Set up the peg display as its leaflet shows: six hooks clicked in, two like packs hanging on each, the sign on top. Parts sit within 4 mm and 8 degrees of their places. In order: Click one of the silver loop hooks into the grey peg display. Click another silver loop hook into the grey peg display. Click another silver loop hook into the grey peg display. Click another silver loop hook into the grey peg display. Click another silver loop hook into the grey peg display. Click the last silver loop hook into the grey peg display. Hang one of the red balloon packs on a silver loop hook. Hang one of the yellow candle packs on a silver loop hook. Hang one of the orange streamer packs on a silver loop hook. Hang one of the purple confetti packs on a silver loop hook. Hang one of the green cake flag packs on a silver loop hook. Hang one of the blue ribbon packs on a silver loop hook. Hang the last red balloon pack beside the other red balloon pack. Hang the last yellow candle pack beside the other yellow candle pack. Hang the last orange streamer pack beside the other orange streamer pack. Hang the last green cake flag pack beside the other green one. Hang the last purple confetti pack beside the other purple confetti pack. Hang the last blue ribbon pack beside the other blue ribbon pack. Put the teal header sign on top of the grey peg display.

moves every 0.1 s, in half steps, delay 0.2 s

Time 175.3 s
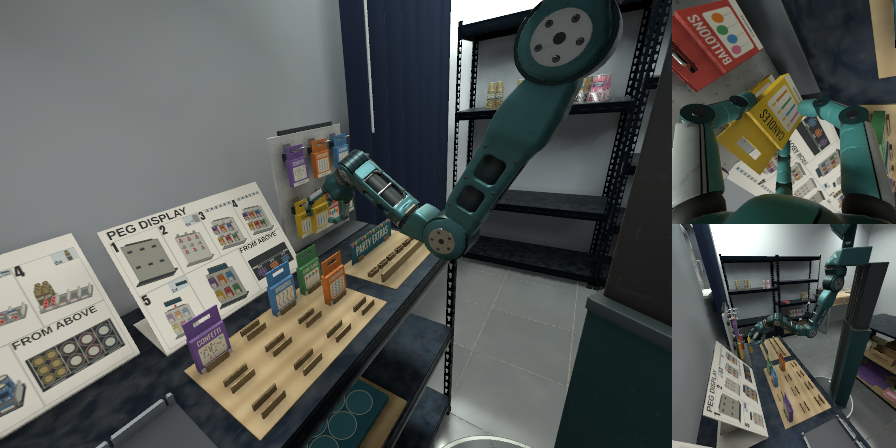C521 R483579469451579538478531407064t500455652i524514649m459524652e551568392

hold
hold
R492500506
R483502513500498500500
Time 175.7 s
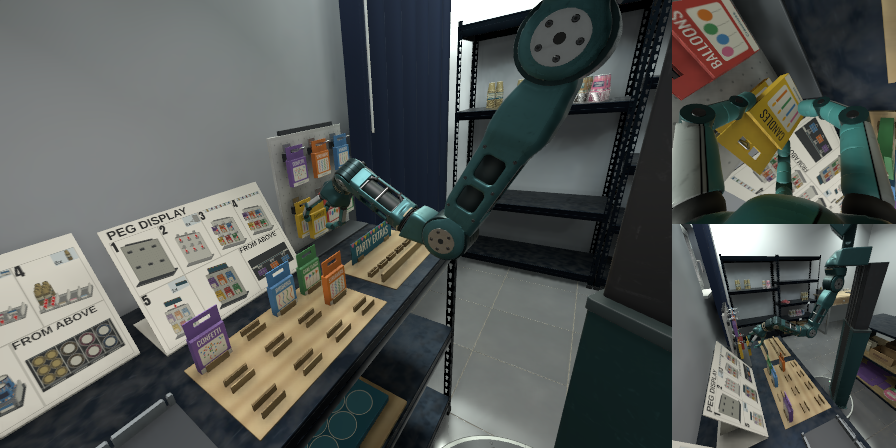C521 R481583470451579538478531407064t500455652i524514649m459524652e551568392

R480504517
R482504515502498501500
R485506514
R485508512
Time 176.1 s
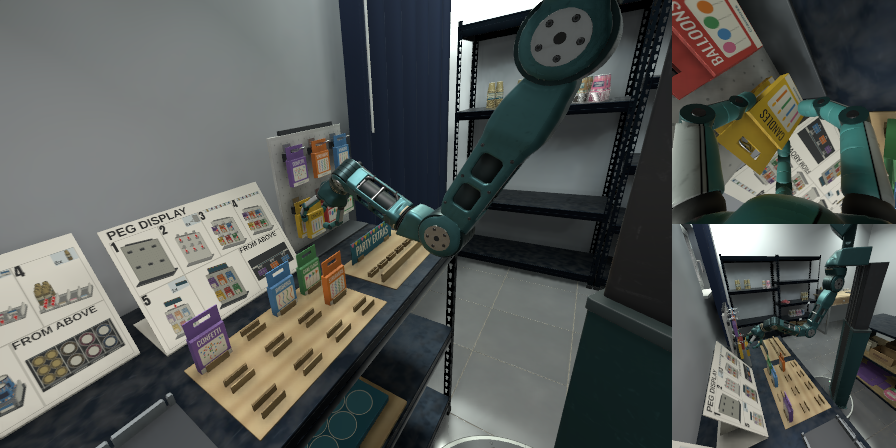C521 R478583472451579537479531407064t500455652i524514649m459524652e549566393

R485506512m517491497
R486504510
R492502506
hold
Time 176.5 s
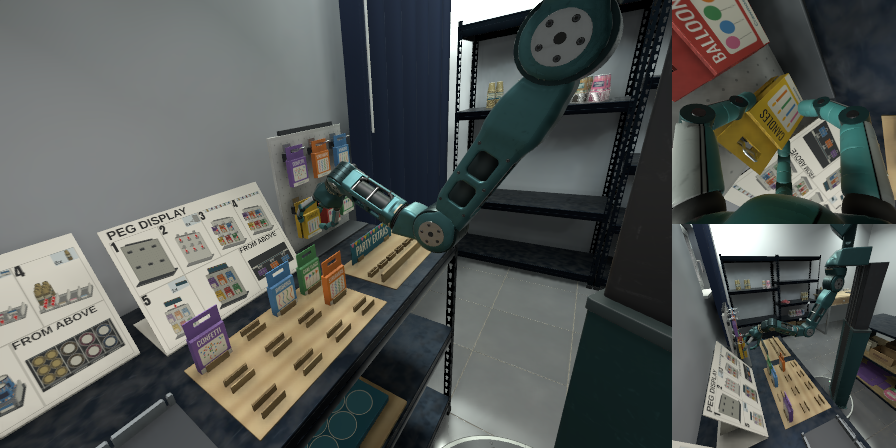C521 R475584475451578538479532407064t500455652i524514649m459524652e547565395

hold
R500500500
hold
Rt500506499m509496499
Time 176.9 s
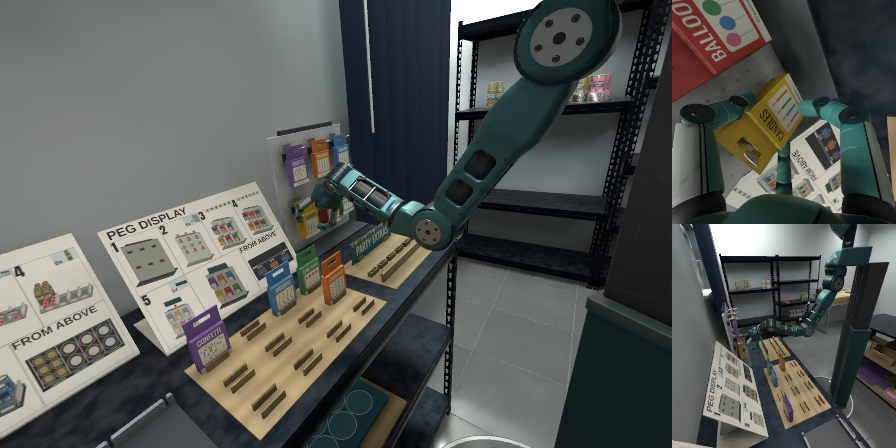C521 R474585476450578538479532407064t500455652i524514649m459524653e546564396

R500500500t500501500m500500501
R500502500t500499500i501501500m499500500
Rt500498500i502501500m499500500
Rt500498500i503502500m499500499
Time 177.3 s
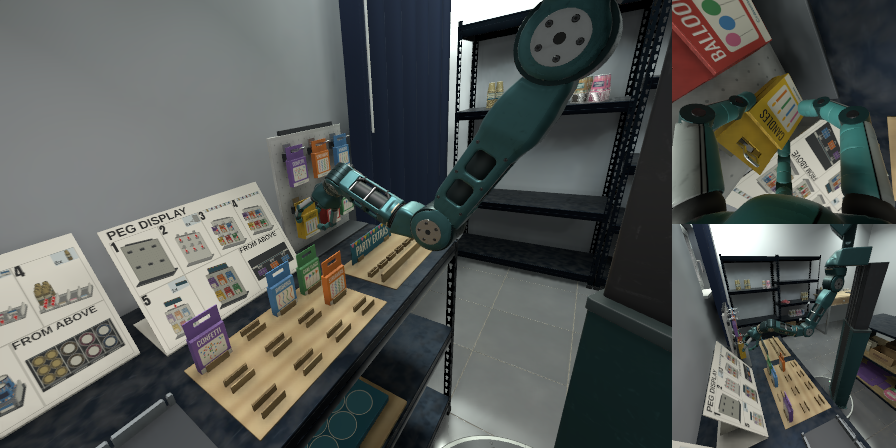C521 R474585476450578538479532407065t500454652i524514649m458524653e546564396

Rt500498500i503502500m499501499
Rt500493500i512507502m494504499
Ri517510503m494503500
Rt500496500i515509503m497502500
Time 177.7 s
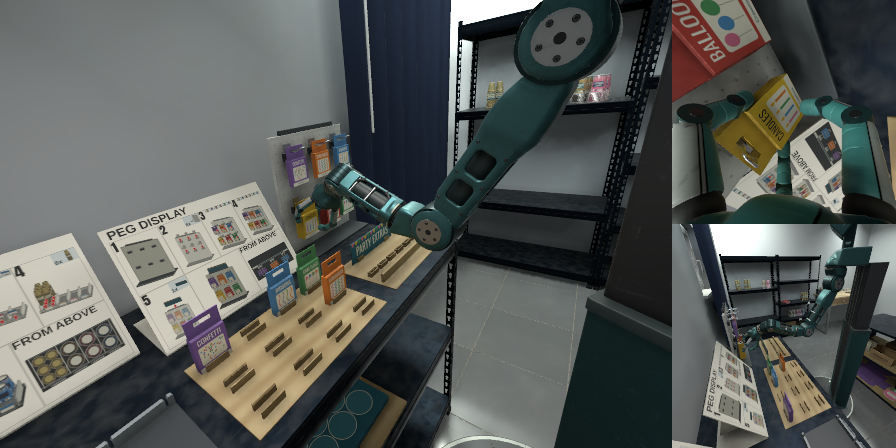C521 R474585476450578538479532407070t500451652i526515649m456525653e546564396

Rt500501500i510505501m501500500
R503498497m503498500
R515494488i502501500
R528488478
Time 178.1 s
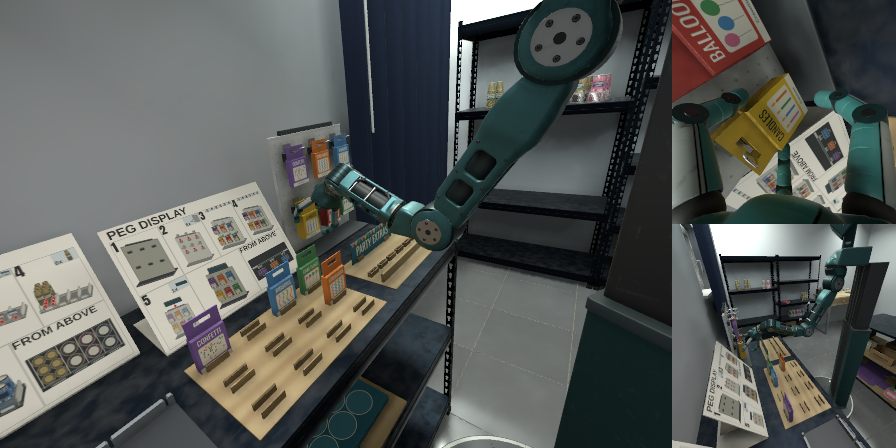C521 R474585476450578538479532407090t500446652i543525652m452528652e546564396

R546484463
R555482449
R551486428
R540490412
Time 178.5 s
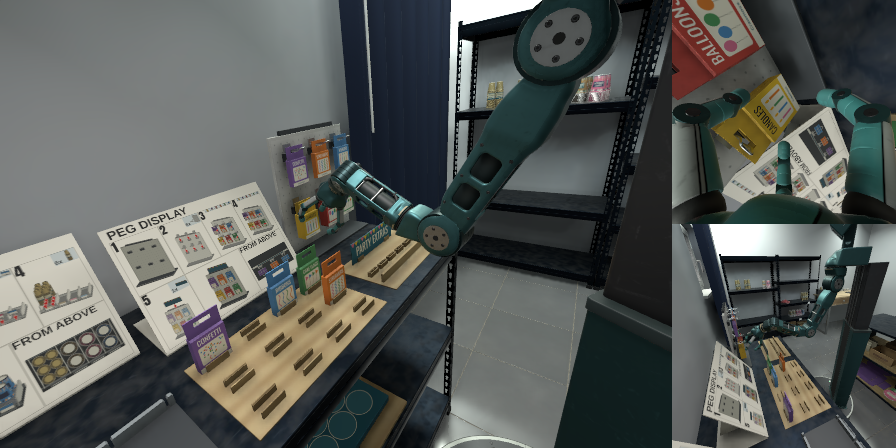C521 R479583471450578538479532408089t500447652i545526652m454526652e550567392

R530494402
R522498400498500499500
R519500399
R517502398
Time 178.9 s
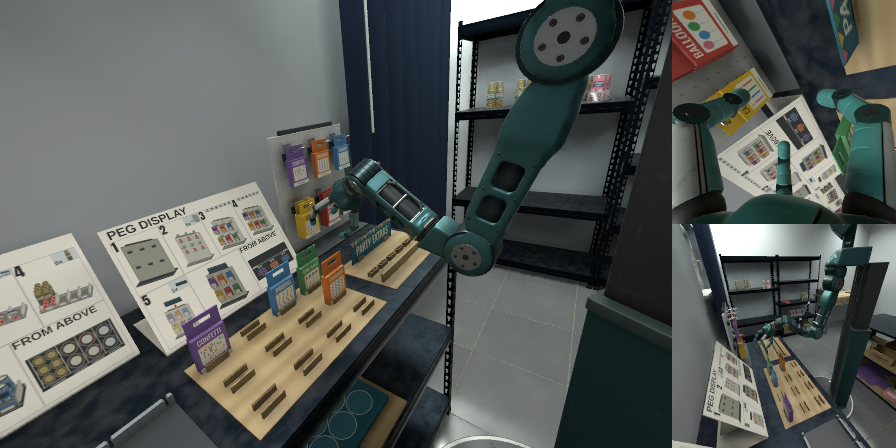C521 R488580454450578538479532408089t500447652i545526652m454526652e560573381

R515502397
R515502397498500499500
R517504398
R515510402
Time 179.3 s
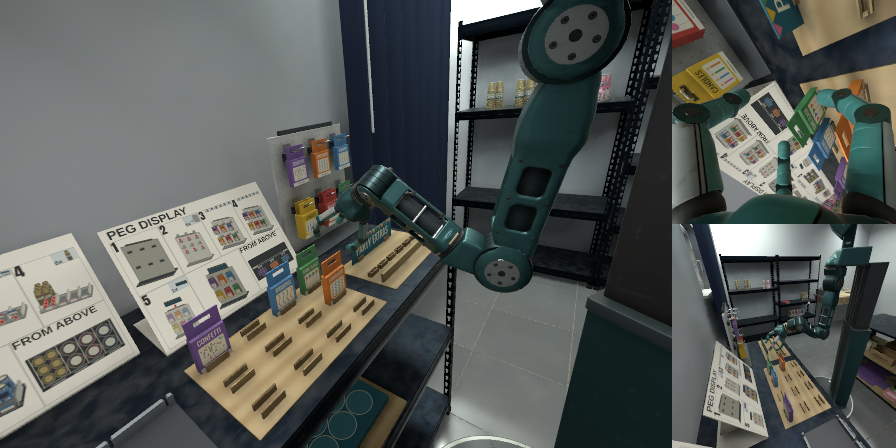C521 R492580433450578538479532408089t500447652i545526652m454526652e569575372

R513522416498500499500
R509532435
R504538463
R502536488
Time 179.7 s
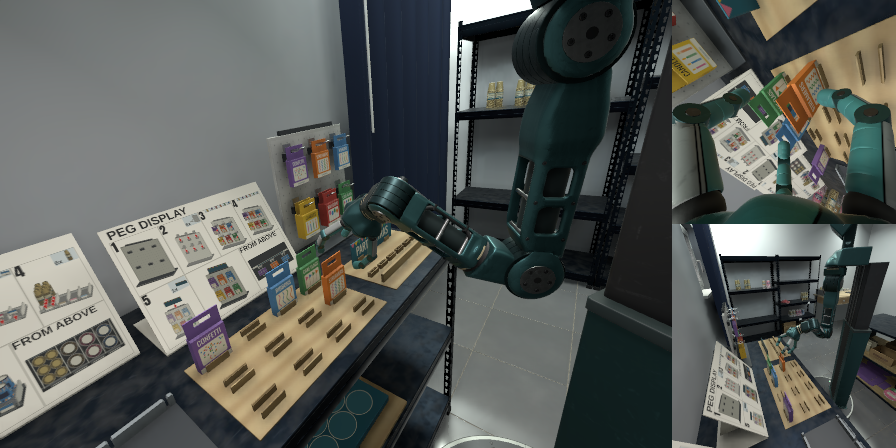C521 R496583411451578538478531408089t500447652i545526652m454526652e578576368

R500522500
R500508500
hold
hold
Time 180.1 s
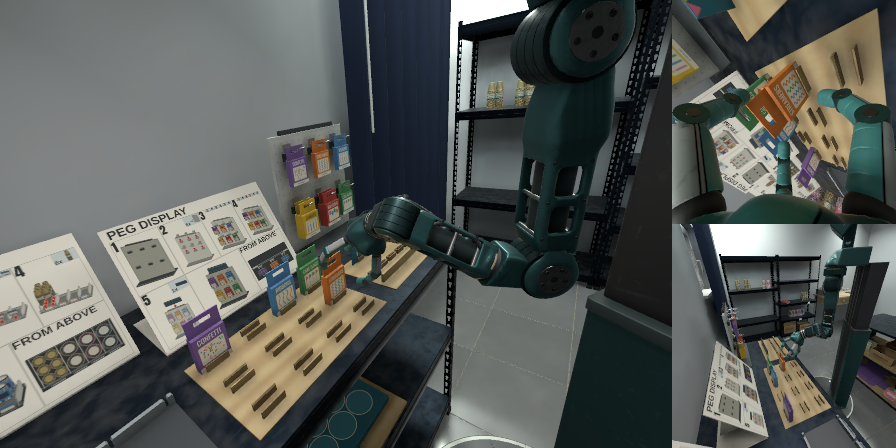C521 R496589408451579538479531407089t500447652i545526652m454526652e581576367

R492518504
R487536508500502500500
R484546510
R486544510t500503500i497499500m502499500
